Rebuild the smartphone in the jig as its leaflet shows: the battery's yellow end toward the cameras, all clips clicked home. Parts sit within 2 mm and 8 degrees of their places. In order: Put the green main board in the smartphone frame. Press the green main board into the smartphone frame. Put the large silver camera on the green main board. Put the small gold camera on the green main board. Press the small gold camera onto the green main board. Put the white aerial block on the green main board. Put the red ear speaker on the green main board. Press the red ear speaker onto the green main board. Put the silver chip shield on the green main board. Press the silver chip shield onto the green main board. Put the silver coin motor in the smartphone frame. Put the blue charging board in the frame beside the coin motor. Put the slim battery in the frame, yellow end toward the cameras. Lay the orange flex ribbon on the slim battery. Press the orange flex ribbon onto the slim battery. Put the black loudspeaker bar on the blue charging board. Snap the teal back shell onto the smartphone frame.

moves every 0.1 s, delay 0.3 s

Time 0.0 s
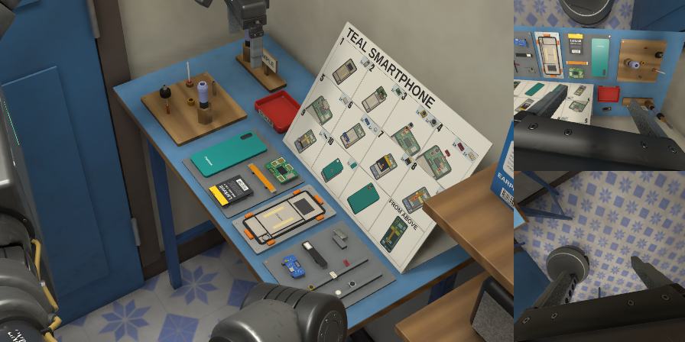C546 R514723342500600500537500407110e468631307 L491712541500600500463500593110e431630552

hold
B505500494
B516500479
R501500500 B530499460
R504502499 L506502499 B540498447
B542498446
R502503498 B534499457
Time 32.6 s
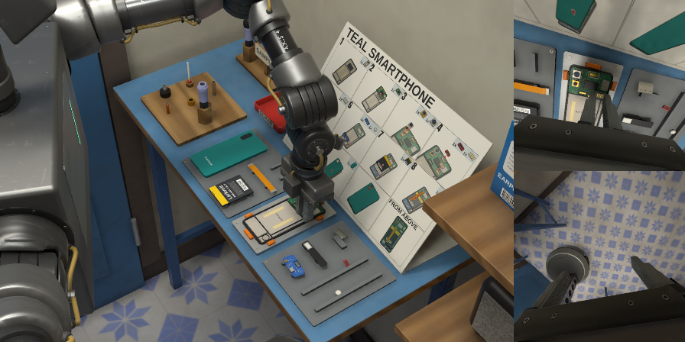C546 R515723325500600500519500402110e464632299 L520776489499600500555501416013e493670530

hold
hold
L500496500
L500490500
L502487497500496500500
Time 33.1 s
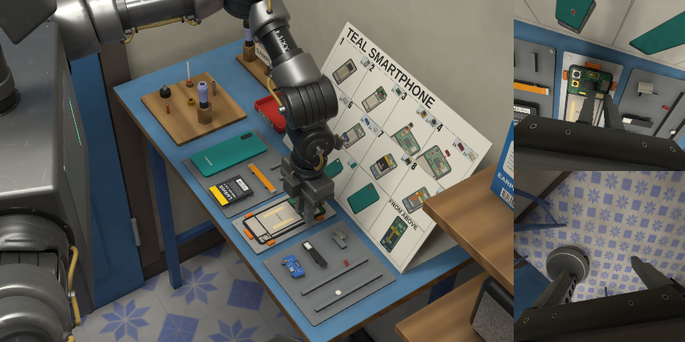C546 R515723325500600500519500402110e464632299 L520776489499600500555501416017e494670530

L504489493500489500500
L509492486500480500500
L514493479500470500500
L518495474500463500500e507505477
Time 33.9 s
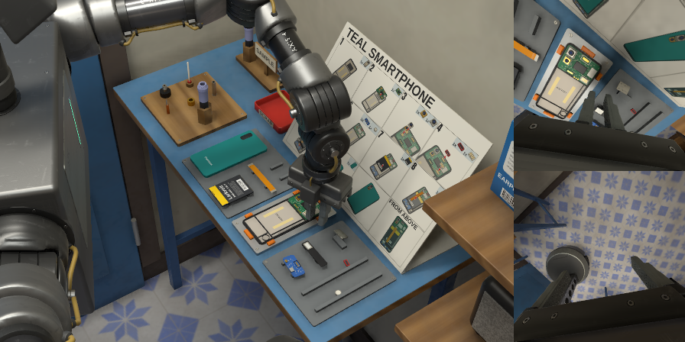C546 R515723325500600500519500402110e464632299 L527770480499600500586500449017e495670524

L518505473500460500500
L516507477500465500500
L512508482500473499500
L508506489500483499500
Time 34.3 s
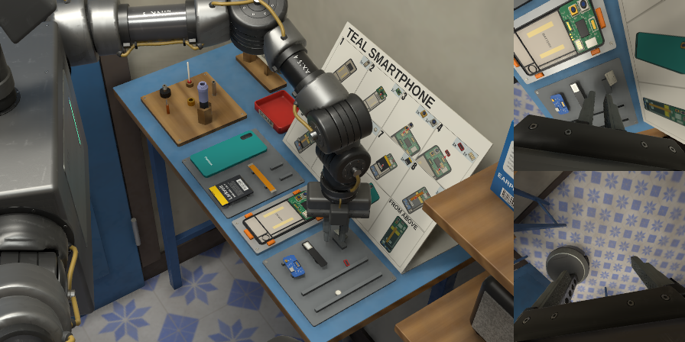C546 R515723325500600500519500402110e464631298 L534771469500600500600500504017e498675512

L503503495
hold
hold
L500506501500501500496
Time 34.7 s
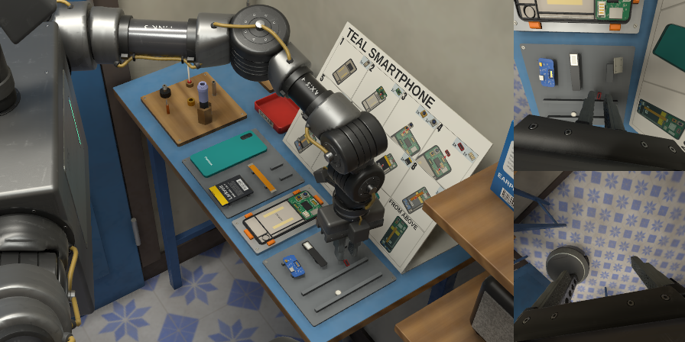C546 R515723325500600500519500402110e464631298 L539773462500600500593500537017e498682502

L500512501
L500512500
L500508500
L500504500
L499503500
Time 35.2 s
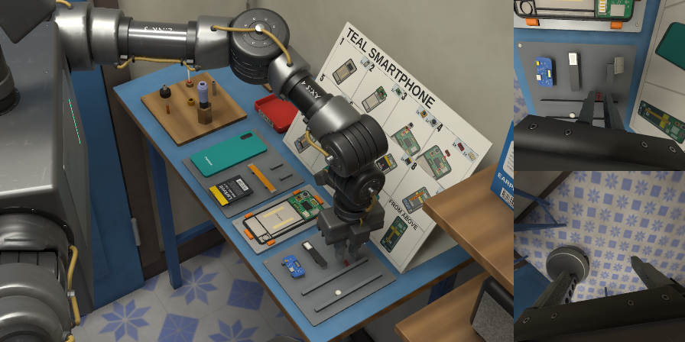C546 R515723325500600500519500402110e464631298 L539776462500600500593500536015e498683501

hold
hold
hold
L500500500500500500487
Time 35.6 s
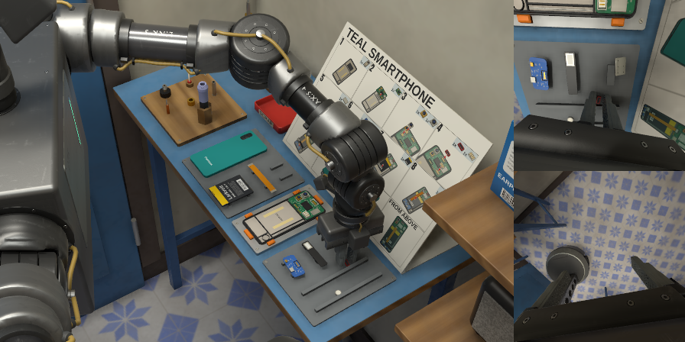C546 R515723325500600500519500402110e464631298 L539778462500600500593500536013e498685501

hold
hold
hold
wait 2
L500494500
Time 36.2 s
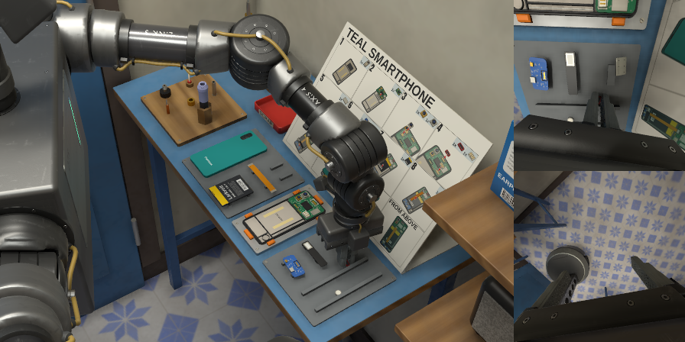C546 R515723325500600500519500402110e464631298 L539778462500600500593500536006e498685501

L500485500
L498480507500499500500
L493482518500497500500e501483524
L487488534500495500500e499484541
L482492549500493500500e494483554
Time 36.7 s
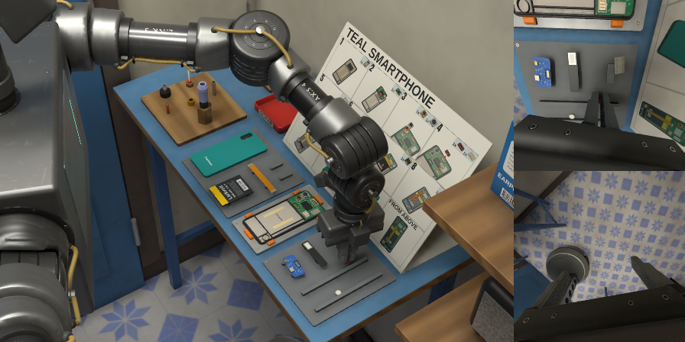C546 R515723325500600500519500402110e464631298 L539775462500600500593500536006e498684501

L478498560500491500500e490488564
L477502563500490501500e486494563
L479507556500491501500e484500553
L483511544500493501500
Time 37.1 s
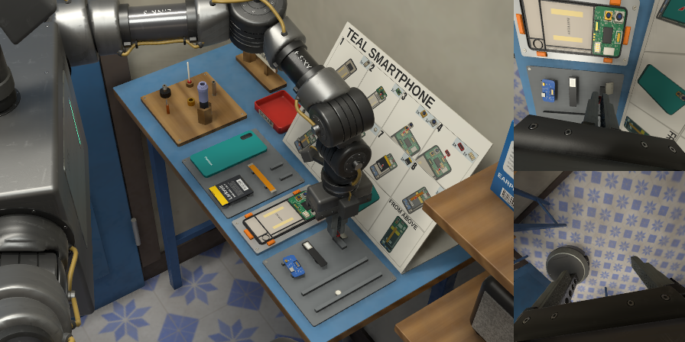C546 R515723325500600500519500402110e464632298 L533770477501600500590499543006e497677516

L489509527500496500500
L495505512
hold
hold
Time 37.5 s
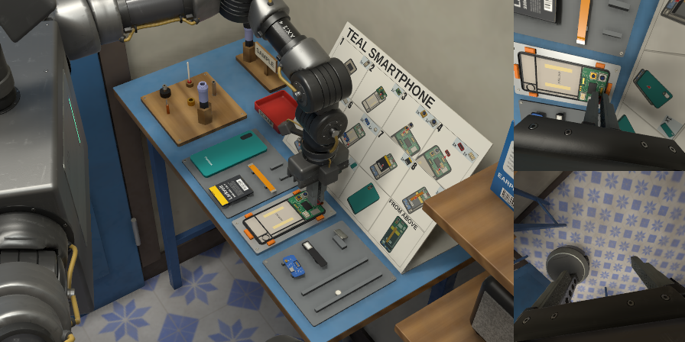C546 R515723326500600500519500402110e464631298 L526773497500600500585500553006e491676537

hold
hold
L501500500500499500500
L501502500
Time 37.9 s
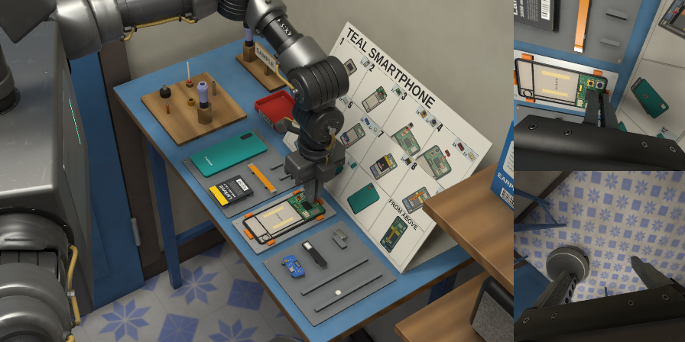C546 R515723325500600500519500402110e464631298 L525774499500600500584500554006e490677540

L500505499
L499505500
L500503500
hold
hold
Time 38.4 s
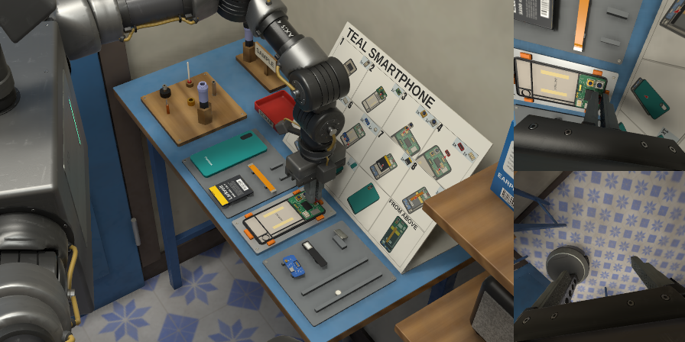C546 R515723325500600500519500402110e464631298 L525775498500600500584500555006e490678540

L500500500
hold
hold
L500500500500500500510
L500500500500500500504
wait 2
L500498500
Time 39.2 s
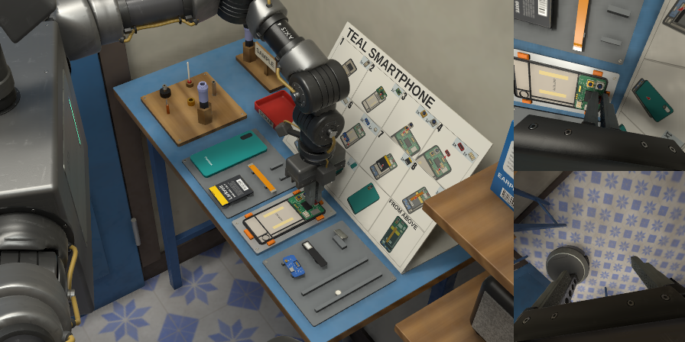C546 R515723325500600500519500402110e464631298 L525776498500600500584500555006e490678540

L499495500
L498494498
L495496494
L495500492
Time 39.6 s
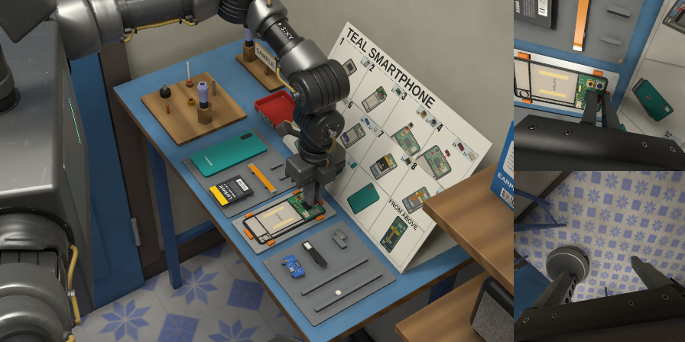C546 R515723325500600500519500402110e464631298 L525775498500600500584500555010e490678540

L497503495
L499505498
L500507500
L500508500
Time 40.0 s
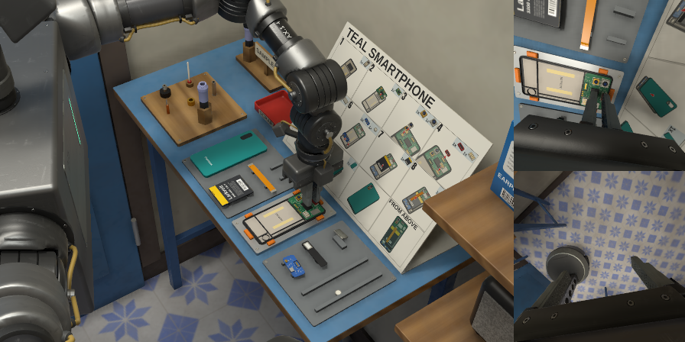C546 R515723325500600500519500402110e464631298 L524774496500600500584500555010e490678539

L500510501
L500511501
hold
L500506501
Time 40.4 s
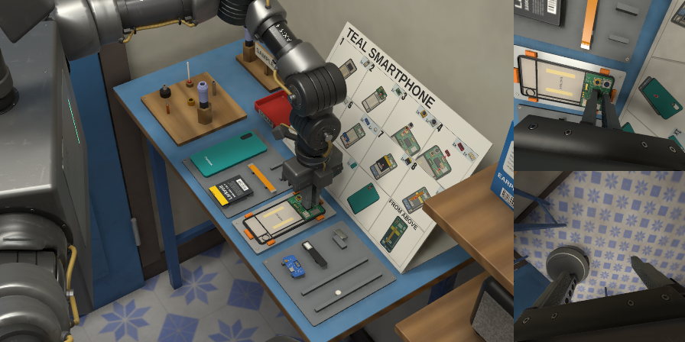C546 R515723325500600500519500402110e464631298 L524775496501600500584499555010e491679539

L500498501
L500494501
L500494500
hold
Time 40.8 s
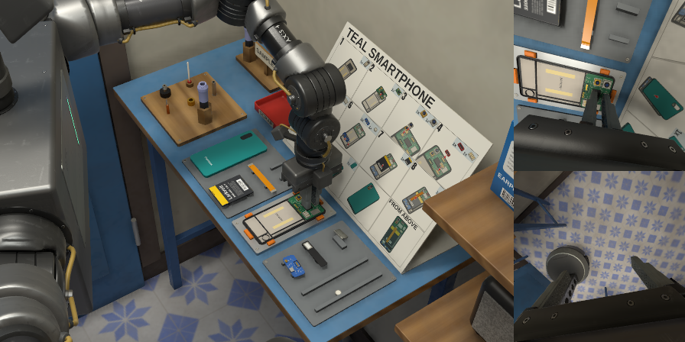C546 R515723325500600500519500402110e464631298 L524776496501600501584499555010e491679539

hold
hold
L501494500500500500490
L501489499
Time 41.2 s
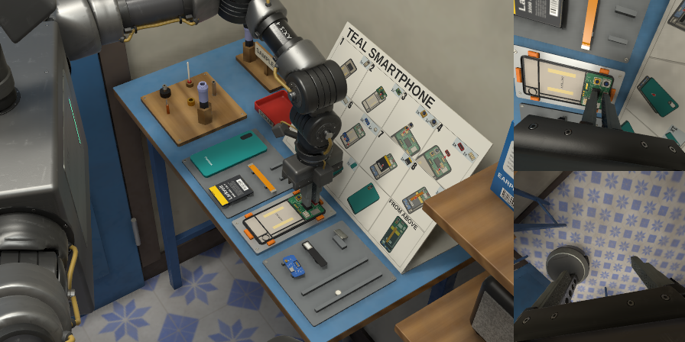C546 R515723325500600500519500402110e464631298 L524774496500600500584500555010e490678539

L504488490500499500500
L509493479500498500500
L517498463500497500500
L522502453500496500500e516503451
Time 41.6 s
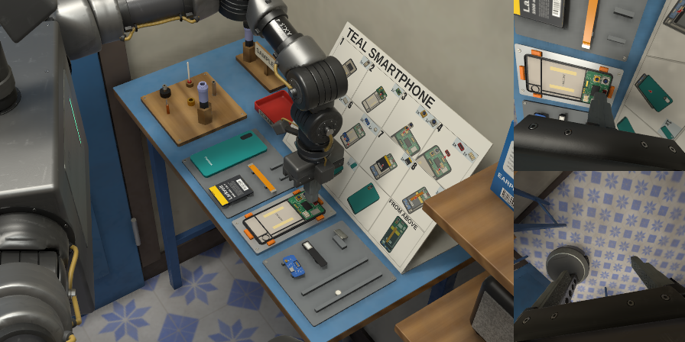C546 R515723326500600500519500402110e464631298 L524771496500600500584500555000e490676539

L519506455500496500500
L514507467500497500500
L507505484
hold
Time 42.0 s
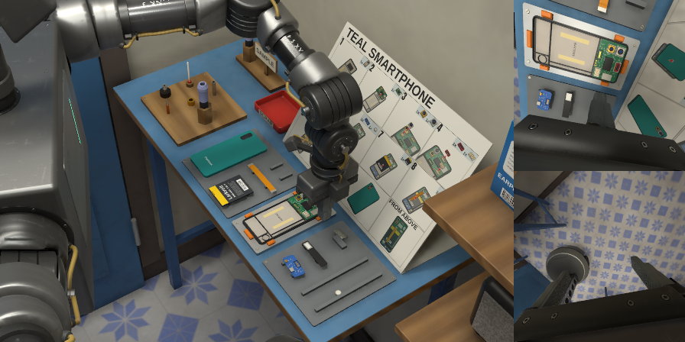C546 R515723326500600500519500402110e464631298 L531771481500600500581500558000e495677527

hold
hold
hold
L500505500
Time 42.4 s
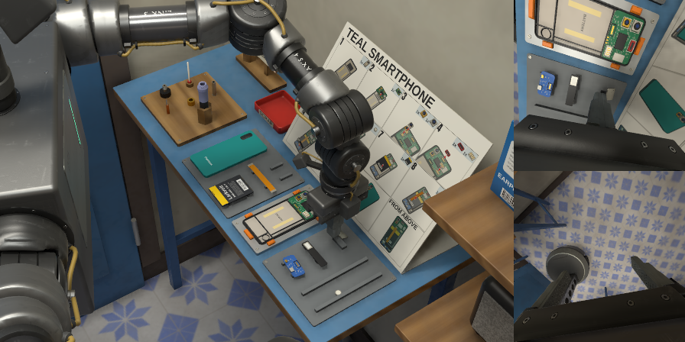C546 R515723326500600500519500402110e464631298 L534772475500600500580500560000e497679517

L500510501499500500500
L499511501
L500507501499500500500
L500504500
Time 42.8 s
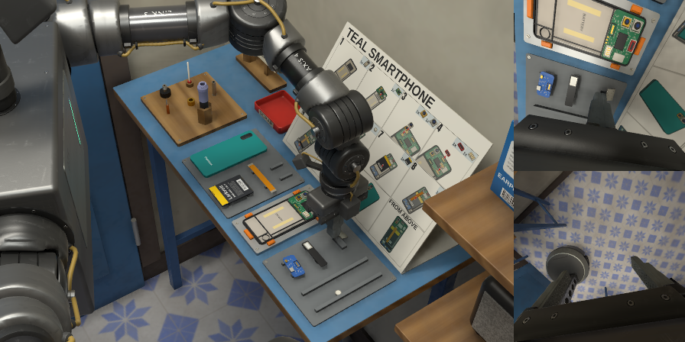C546 R515723325500600500519500402110e464631298 L534773474500600500580500560000e497679517

L500503500
hold
hold
hold
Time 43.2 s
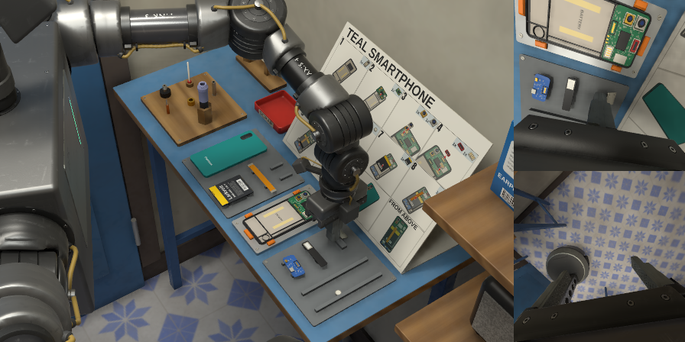C546 R515723325500600500519500402110e464631298 L533776475500600499580501560000e497681517

L501500501
L503500502
L504500503501500500500
L504500503
L501499501
L499499499
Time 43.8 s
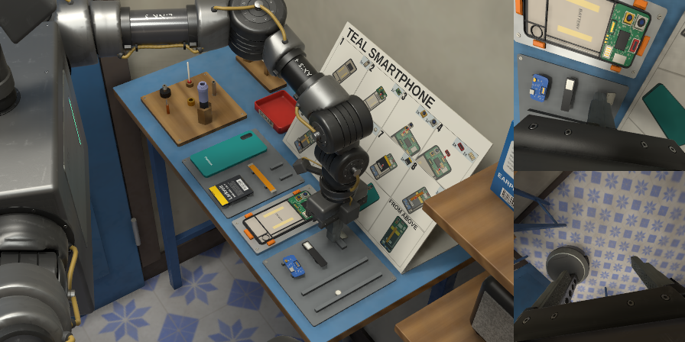C546 R515723325500600500519500402110e464631298 L534777475500600499580501560000e497682517

L498499498
hold
hold
hold
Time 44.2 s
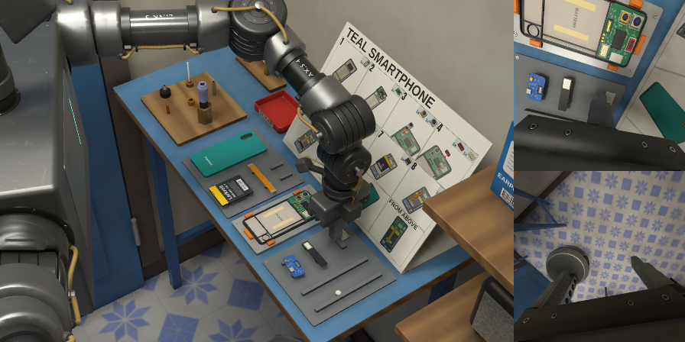C546 R515723325500600500519500402110e464631298 L535777476500600500580500560000e497682516

L500492500
L500487502
L504489512500504500500
L507499521501507500500
L507502519501506500500
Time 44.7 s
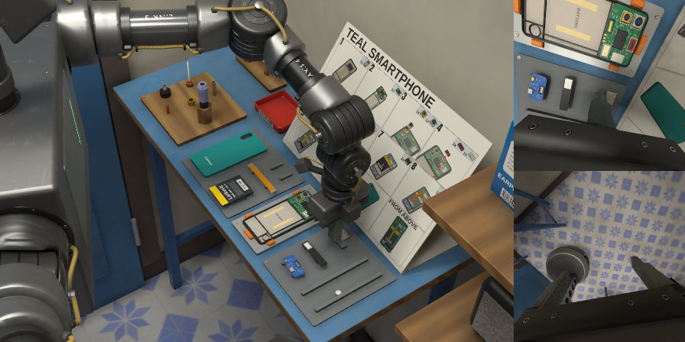C546 R515723325500600500519500402110e464631298 L534776475500600500580500560000e497681516

L504502508500503500500
hold
hold
hold
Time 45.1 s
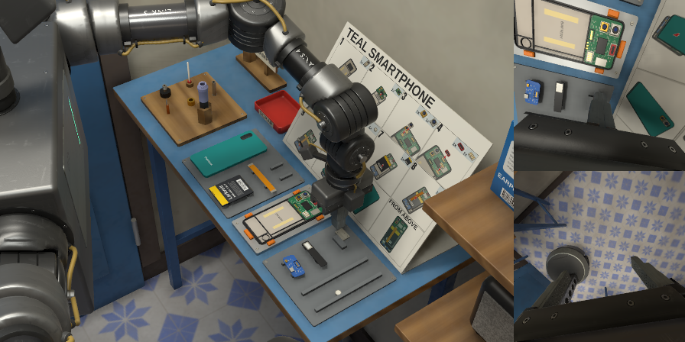C546 R515723325500600500519500402110e464631298 L536774481500600500584500555000e497679519

L500499500500508500531
L500499499500518500500
L501498498500530500500e502490495
L501498497500539500500
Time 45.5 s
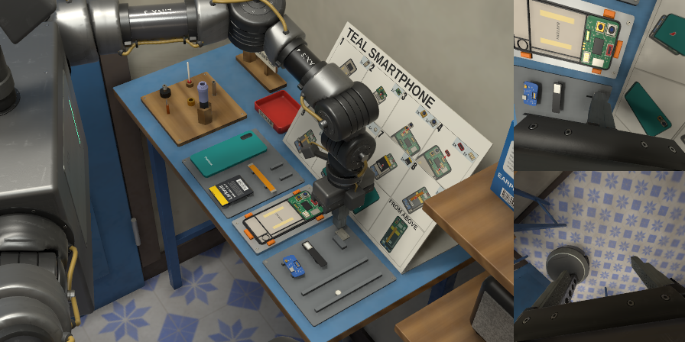C546 R515723325500600500519500402110e464631298 L537774481500600500584500554000e497679519

L502498497500544500500
L501500497500546500500e501486490
L502500497500547500500
L502500497500548500500
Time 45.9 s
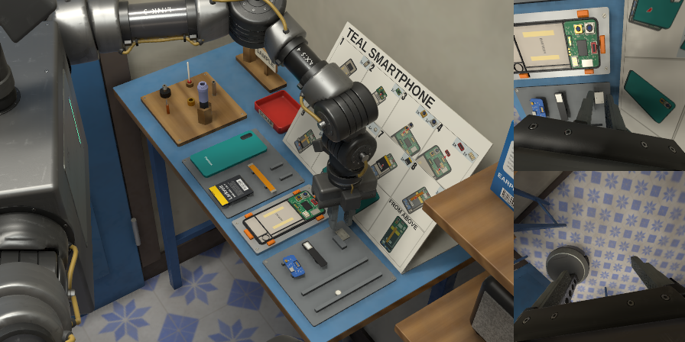C546 R515723325500600500519500402110e464631298 L537773481500600500598500520027e497676518

L502500497500546500500e501496496
L502500497500544500500
L501501497500536500500
L501501498500526500500e501503501
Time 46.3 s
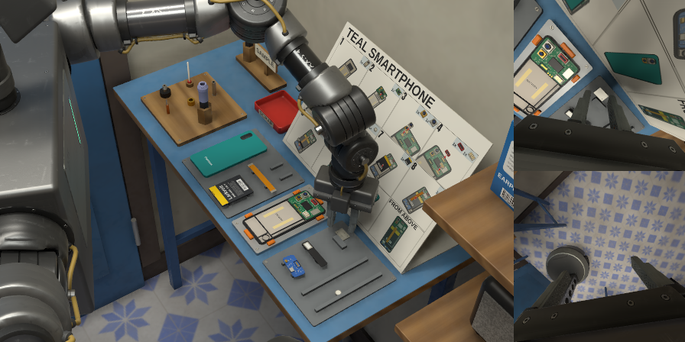C546 R515723325500600500519500402110e464631298 L538773479500600500590500457031e497671514

L500501499499514500500
hold
hold
hold
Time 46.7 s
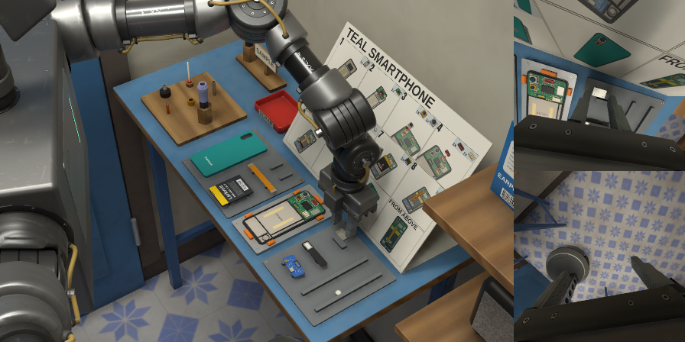C546 R515723325500600500519500402110e464631298 L539773478500600500558500419031e498671512

hold
L500506500
L500512501
L500513501
L500508501
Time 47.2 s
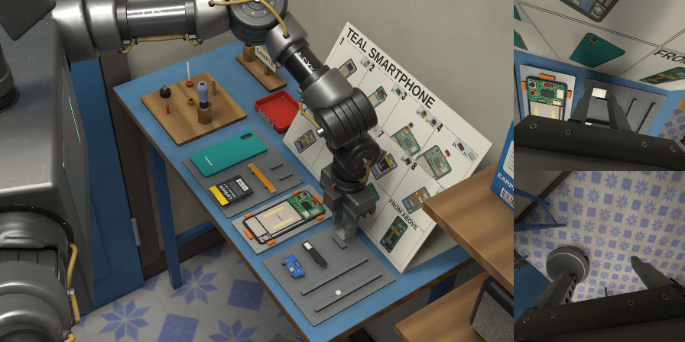C546 R515723325500600500519500402110e464631298 L539774478500600499554500416031e498672513

L500504500
L499502500
hold
hold
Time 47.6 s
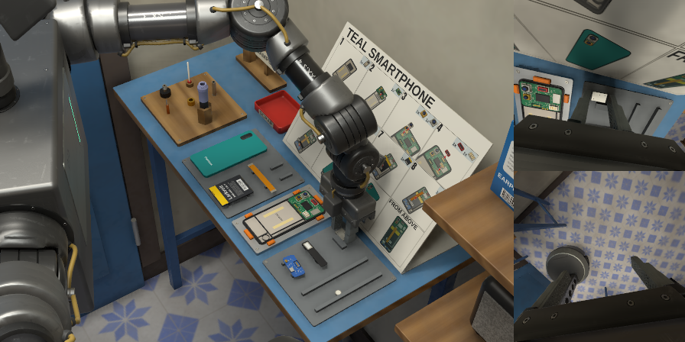C546 R515723326500600500519500402110e464631298 L539778478500600499554500416031e498675512

L501500500
hold
hold
L499500500501500500491
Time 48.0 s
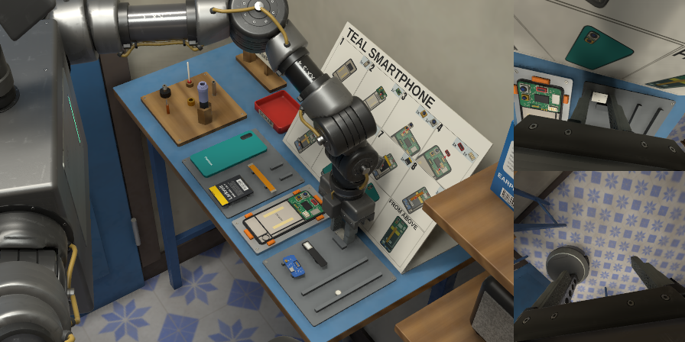C546 R515723325500600500519500402110e464631298 L538778478500600499554500416031e498676512

hold
hold
hold
L500496500
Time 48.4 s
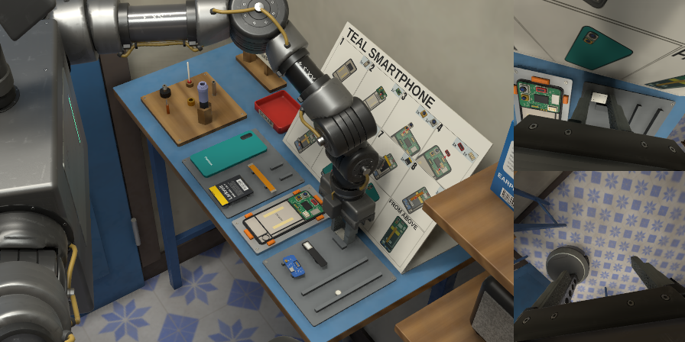C546 R515723325500600500519500402110e464631298 L539778478500600500554500416025e498676512

L500489500
L496486499
L487489497500501500500
L479496495
L476504494499502500500
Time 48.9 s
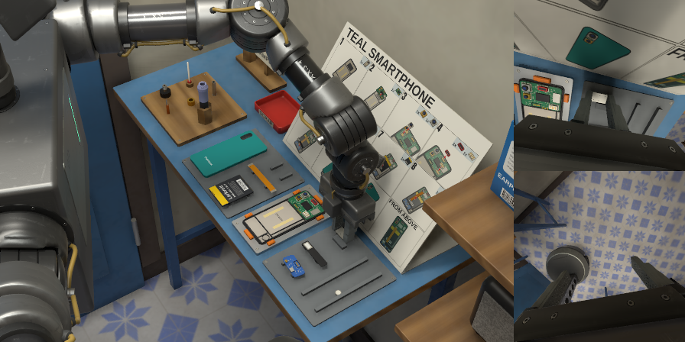C546 R515723325500600500519500402110e464631298 L539777478500600500554500416026e498674512

L481509496
L490510498
L498508499
L500506500
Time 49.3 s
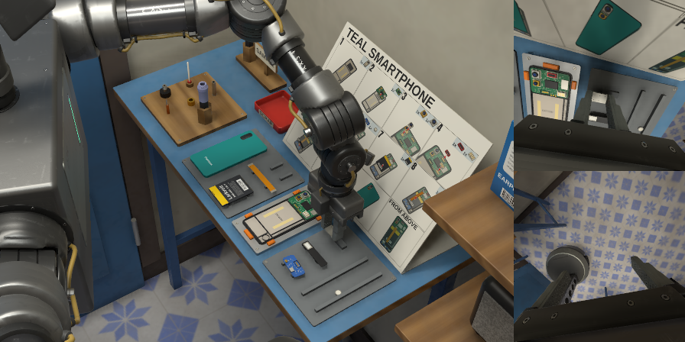C546 R515723325500600500519500402110e464631298 L532775476500600500553500415026e497672516

L500503500
hold
hold
L500500500500500500510
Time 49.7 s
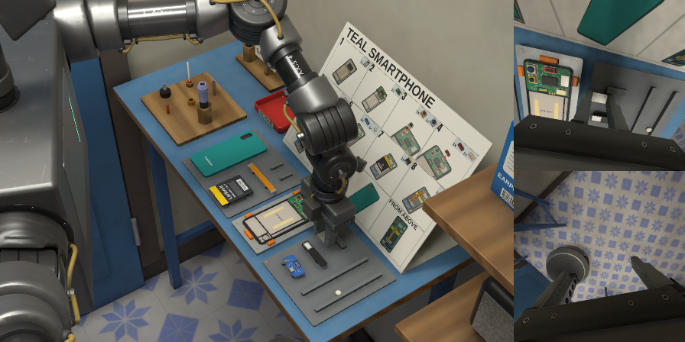C546 R515723325500600500519500402110e464631298 L529778476500600500553500415026e497674516

L500500500500500500507
hold
hold
L500498500
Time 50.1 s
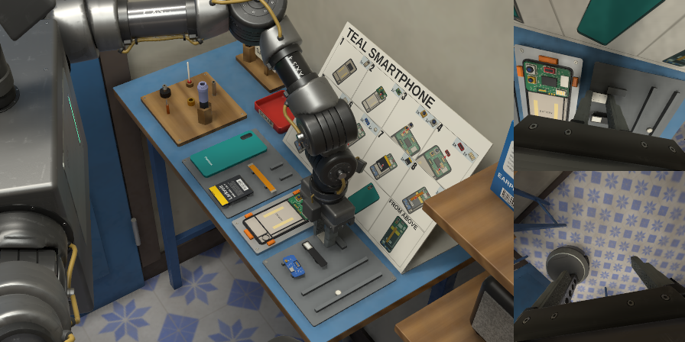C546 R515723325500600500519500402110e464631298 L529778476500600500553500415032e497674516

L500489500
L500480500500498500500
L500483500500492500500
L499492501500483500500
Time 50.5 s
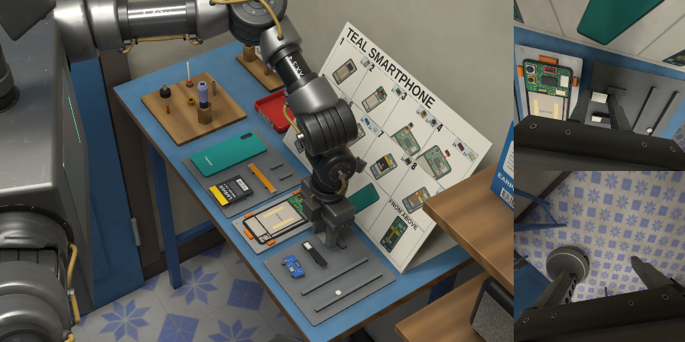C546 R515723325500600500519500402110e464631298 L529778476500600500553500415033e497674516

L499500501500471500500e499505502
Re499501501 L500501501500460500500
L500501501500455500500
L500499500500453500500
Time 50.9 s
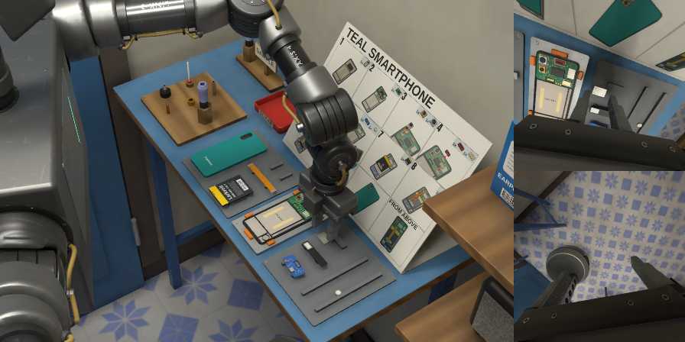C546 R515723325500600500519500402110e464631298 L529772476500600500565499424033e497671518

L498503501500452501500
L500501501500452500500
L500501501500453500500
L499502500500456500500
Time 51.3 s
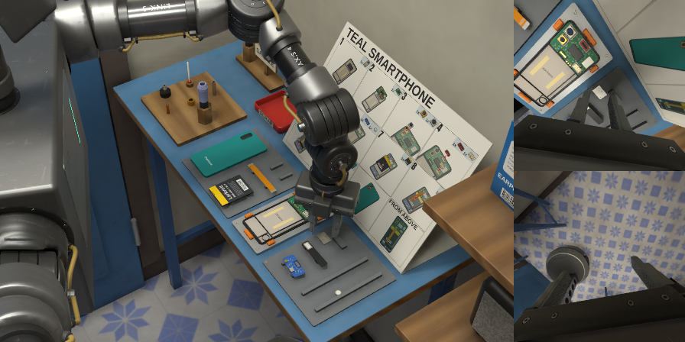C546 R515723325500600500519500402110e464631299 L529773476500600500597500476033e497675519

L499501500500464500500e501500499
L500501500500474500500
L501499500500486500500
L499501500
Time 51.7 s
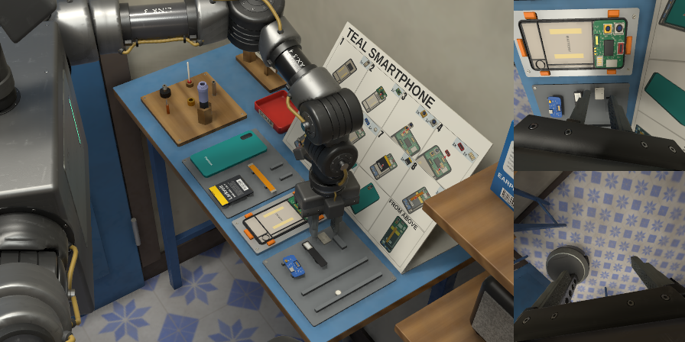C546 R515723325500600500519500402110e464631299 L529774476500600500593500538033e496680521

hold
hold
L500506501500500500491
L500512501
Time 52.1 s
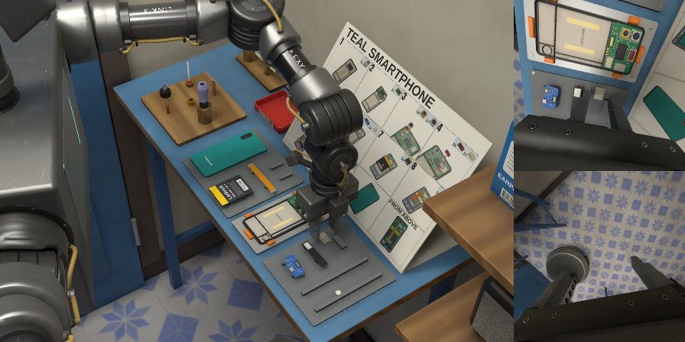C546 R515723325500600500519500402110e464631298 L529774476500600500584500554033e496680521

L500512501
L500507501500501500500
L500504500
L499503500
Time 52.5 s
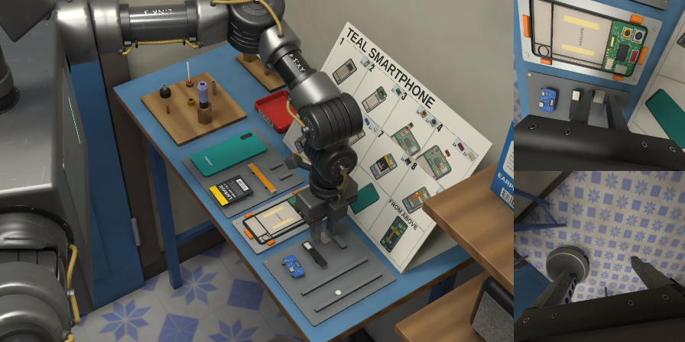C546 R515723325500600500519500402110e464631298 L529777476500600500584500554024e496681521

hold
hold
hold
L500500500500500500490
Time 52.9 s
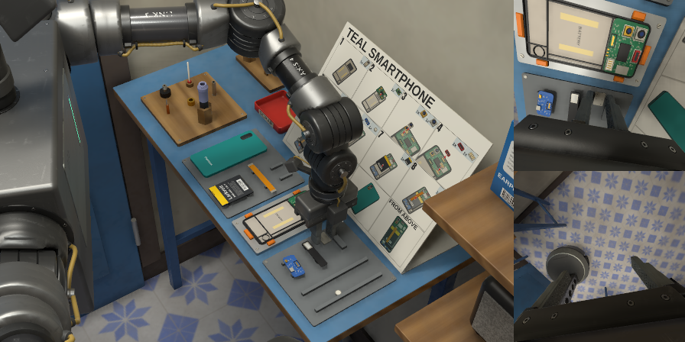C546 R515723325500600500519500402110e464631298 L529778476500600500585500553024e496683520

hold
L500500500
hold
L500494500
L500485500e501487501
L498480505
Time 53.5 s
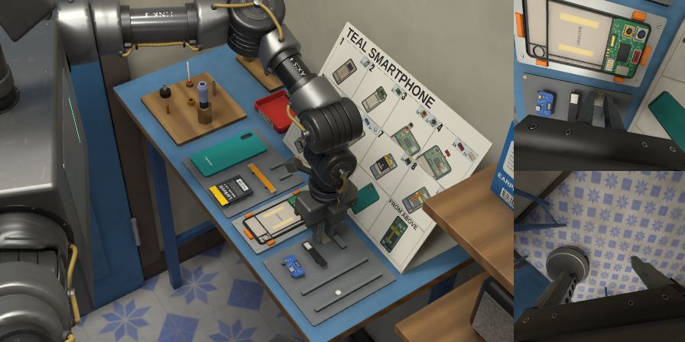C546 R515723325500600500519500402110e464631298 L529778476500600500585500553017e496683521

L494484514501500499500
L489491527501499498500
L485498540502499497500
L484503542502499497500
